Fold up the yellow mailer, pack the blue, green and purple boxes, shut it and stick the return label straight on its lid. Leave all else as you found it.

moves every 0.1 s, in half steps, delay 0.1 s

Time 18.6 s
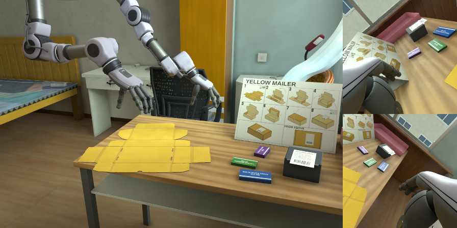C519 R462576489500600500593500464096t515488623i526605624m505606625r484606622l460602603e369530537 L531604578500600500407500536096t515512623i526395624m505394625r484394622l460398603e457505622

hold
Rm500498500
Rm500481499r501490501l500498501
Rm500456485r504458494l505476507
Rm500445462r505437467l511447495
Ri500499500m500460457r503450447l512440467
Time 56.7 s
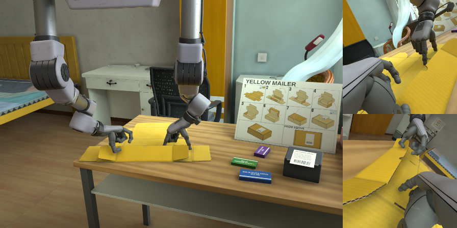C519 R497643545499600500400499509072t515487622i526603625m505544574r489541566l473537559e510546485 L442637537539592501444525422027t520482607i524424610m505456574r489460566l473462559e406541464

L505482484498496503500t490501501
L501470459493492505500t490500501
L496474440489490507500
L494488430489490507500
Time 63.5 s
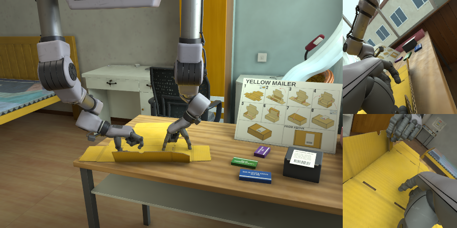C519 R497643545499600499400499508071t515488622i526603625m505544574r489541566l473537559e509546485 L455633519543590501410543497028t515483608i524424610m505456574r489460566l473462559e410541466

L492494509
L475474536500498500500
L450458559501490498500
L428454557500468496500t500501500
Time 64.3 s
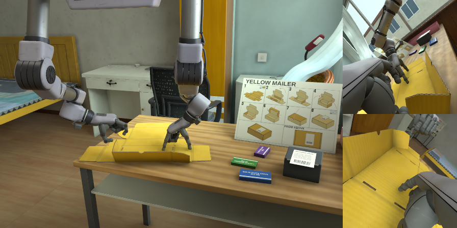C519 R497643545499600499400499508071t515488622i526603625m505544574r489541566l473537559e509546485 L431623533540591505409540489029t515484609i524424610m505456574r489460566l473462559e389541468

L387544527498518524500
L391554529499510525500
L399552532500506523500
L415546523500504521500
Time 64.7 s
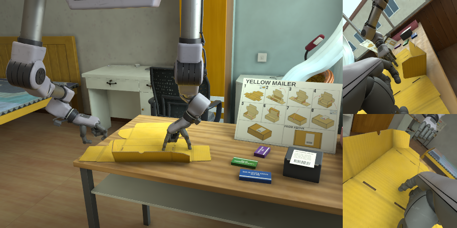C519 R497643545499600499400499508071t515488622i526603625m505544574r489541566l473537559e509546485 L408632539524597500403524501029t515484609i524424610m505456574r489460566l473462559e379542481

L437532517500504516500
L467516509
hold
hold
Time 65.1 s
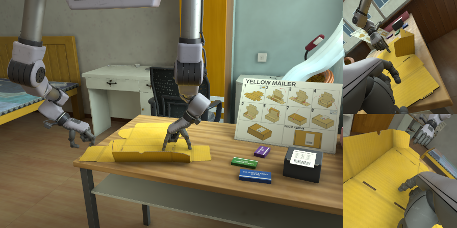C519 R497643545499600499400499508071t515488622i526603625m505544574r489541566l473537559e509546485 L397638542516599500401516503029t515484609i524424610m505456574r489460566l473462559e378542487

Rt498505501
hold
hold
hold
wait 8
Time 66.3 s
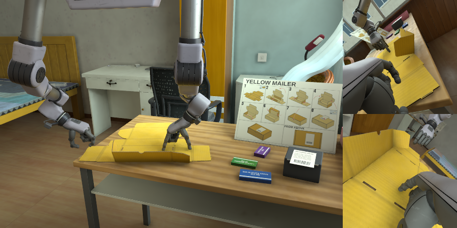C519 R497643545499600499400499508071t515488623i526604625m505544574r489541566l473537559e509546485 L397638542516599500401516503029t515484609i524424610m505456574r489460566l473462559e378542487

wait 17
L501522498
L505542499
L510540499
L508526498
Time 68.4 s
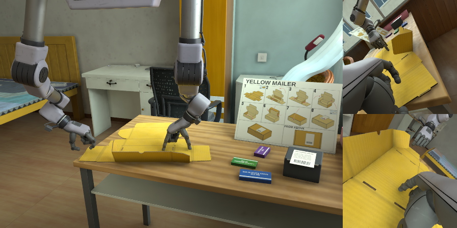C519 R497643545499600499400499508071t515488623i526604625m505544574r489541566l473537559e509546485 L398643543516599500401516503029t515484609i524424610m505456574r489460566l473462559e381543492

L508514498
L513506498
L514500496
L515498497
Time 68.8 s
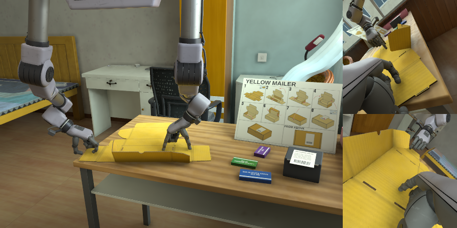C519 R497643545499600499400499508071t515488623i526604625m505544574r489541566l473537559e509546485 L401646542516599500401516503029t515484609i524424610m505456574r489460566l473462559e383544493

L515498497
Rt499504501 L517498498
Lt501497498
Lt501496498
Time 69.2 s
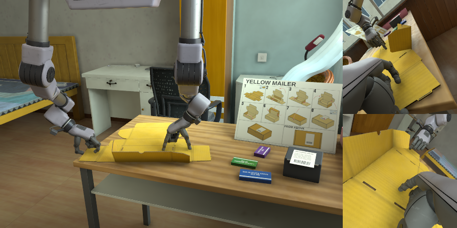C519 R497643545499600499400499508071t515487622i526603625m505544574r489541566l473537559e510546485 L402645542515599500401515503032t515487610i524424610m505456574r489460566l473462559e384544492

Lt501495497
Lt501494497
hold
Rt498506501 L514500496t501493497
L514498496t501493496
L511496497
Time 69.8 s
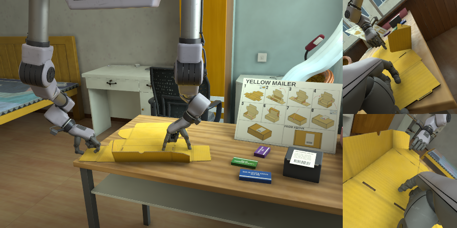C519 R497643545499600499400499508071t515487622i526602625m505544574r489541566l473537559e510546485 L402646542515599500401515503031t515486610i524424610m505456574r489460566l473462559e384544492

L511494497t501493496
L511492497498498499500t501493495
L514488496499498502500
L511486497t501497498
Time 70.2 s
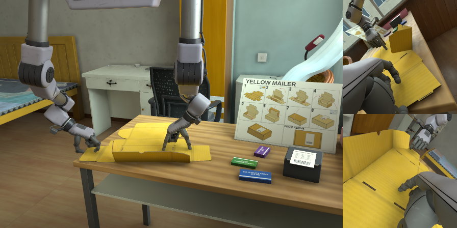C519 R497643545499600499400499508071t515487622i526603625m505544574r489541566l473537559e510546485 L402644542514599500401514503026t516481607i524424610m505456574r489460566l473462559e383544490

L514482496501500503500t500499499
L516480496500500504500
L521476496t500500499
L523472497500500504500
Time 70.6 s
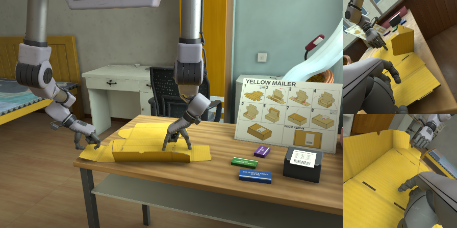C519 R497643545499600499400499508071t515487622i526603625m505544574r489541566l473537559e510546485 L403639542511599500401511503028t516483608i524424610m505456574r489460566l473462559e384544485

L525472496499500506500t500499500
L530472496499498506500
L535476495499498506500t500499500
L537478496500500507500
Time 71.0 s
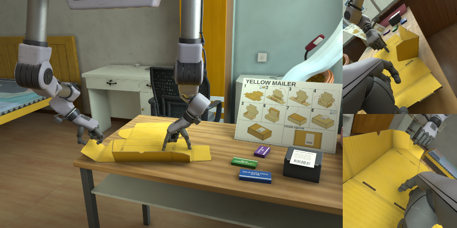C519 R497643545499600499400499508071t515487622i526603625m505544574r489541566l473537559e510546485 L407633542505600500400505502030t516485608i524424610m505456574r489460566l473462559e388544479

Rt498505501 L542482494500500504500
L545486494500500504500
L540494495500500504500
L525502496t500497500
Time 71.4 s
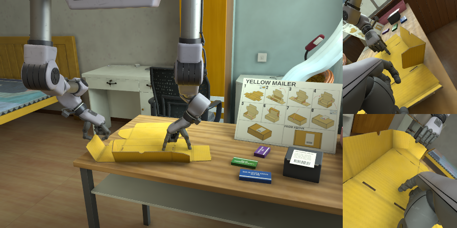C519 R497643545499600499400499508071t515487622i526603625m505544574r489541566l473537559e510546485 L414629542500600501400500502029t516484608i524424610m505456574r489460566l473462559e396544475

hold
Lt499498500
L505508496
hold
hold
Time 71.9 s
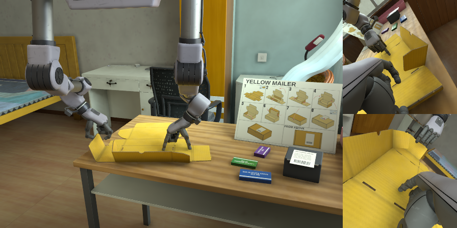C519 R497643545499600499400499508071t515487622i526603625m505544574r489541566l473537559e510546485 L415629542500600500400500502028t516483608i524424610m505456574r489460566l473462559e397544475

Lt499498501
hold
hold
L466504499500500493500t499498501
L430506501500500488500
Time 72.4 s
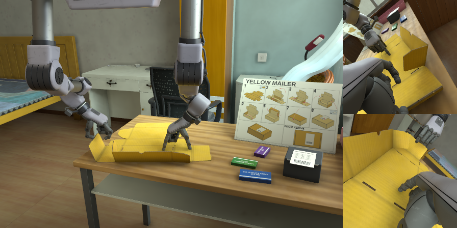C519 R497643545499600499400499508071t515488623i526603625m505544574r489541566l473537559e509546485 L415629542500600500400500502029t516484608i524424610m505456574r489460566l473462559e394544475

L415530504500500488500t499499501
L436556502t500501500
L473568498500500500500t501502500
L506560497499500506500
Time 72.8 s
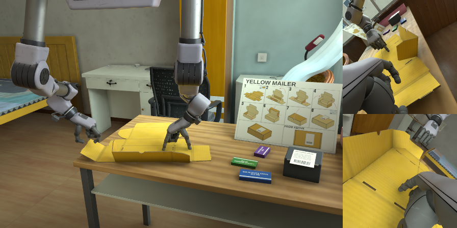C519 R497643545499600499400499508070t515488623i526603625m505544574r489541566l473537559e509546485 L401637542506600500400506502027t515482609i524424610m505456574r489460566l473462559e384544483

L539534497500500507500
L550504497
L549466496500500496500
L547436495500500484500
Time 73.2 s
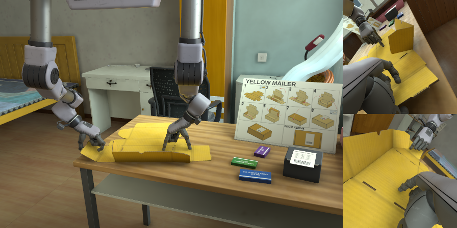C519 R497643545499600499400499508070t515488623i526603625m505544574r489541566l473537559e509546485 L409642542503600500400503502029t516484609i524424610m505456574r489460566l473462559e391545482

L547424495500500477500
L552422493499500474500
L559428495498500471500
L563438495498500467500t500499499
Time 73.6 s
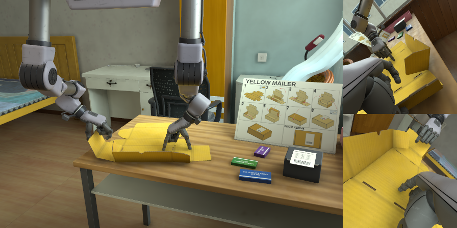C519 R497643545499600499400499508070t515488623i526603625m505544574r489541566l473537559e509546485 L420626541519598500402519502029t516484609i524424610m505456574r489460566l473462559e391543475

L567448495499500462500
L572458495499500462500
L570472494497500468500
L563484495498500476500
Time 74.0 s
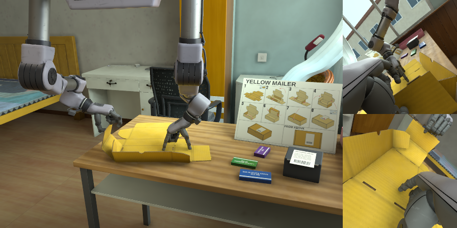C519 R497643545499600499400499508070t515488623i526603625m505544574r489541566l473537559e509546485 L435615540543591499410543502029t516484608i524424610m505456574r489460567l473462559e394544474

L536494498499500486500
L503500499500500496500t499499500
L447510499500500512500
L400520502500500523500
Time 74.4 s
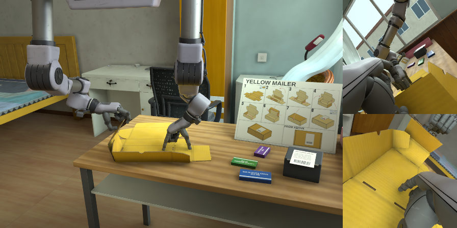C519 R497643545499600499400499508070t515488623i526603625m505544574r489541566l473537559e509546485 L440614540549587499413549502028t515483608i524424610m505456574r489460567l473462559e394544475

L377538505500500532500
L385550507501500535500
L400544505501500531500t501501500
L421528510500498523500
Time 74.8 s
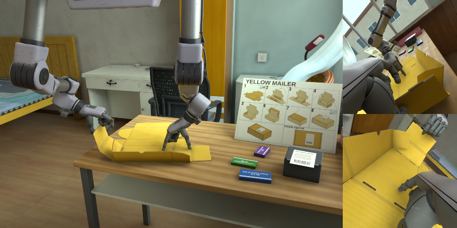C519 R497643545499600499400499508070t515488623i526603625m505544574r489541566l473537559e509546485 L416623542529596499404529502028t515483608i524424610m505456574r489460567l473462559e381542477

L461518547501492514500
L499514590501484505500
L521516611500480500500
L528524608499478502500
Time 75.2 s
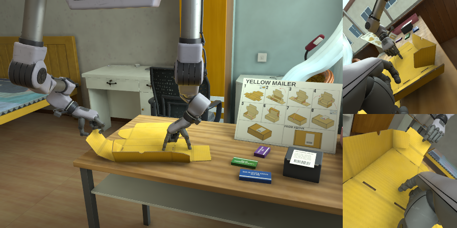C519 R497643545499600499400499508070t515488623i526603625m505544574r489541566l473537559e509546485 L409627554521598501402521495029t516484608i524424610m505456574r489460567l473462559e383544490

L547546575500484504500
Rt499504501 L558562536500492507500
L543546509
L517518503
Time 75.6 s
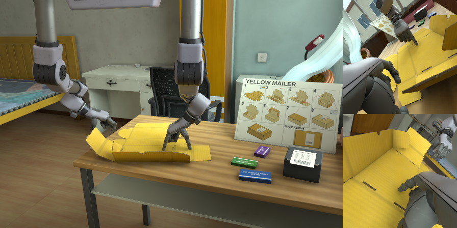C519 R497643545499600500400499508071t515488623i526603625m505544574r489541566l473537559e509546485 L419637568519598502403519485029t516484608i524424610m505456574r489460567l473462559e394545503

L499504497501500503500
L499500497
Rt499505501
hold
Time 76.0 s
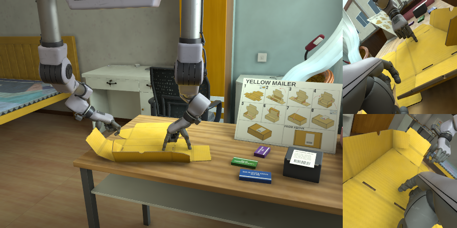C519 R497643545499600499400499508071t515487622i526603625m505544574r489541566l473537559e509546485 L420637568517598503403518485029t516484608i524424610m505456574r489460567l473462559e395545503

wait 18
Rt500504501
hold
hold
hold
hold
hold
hold
hold
L503524499
L507544500
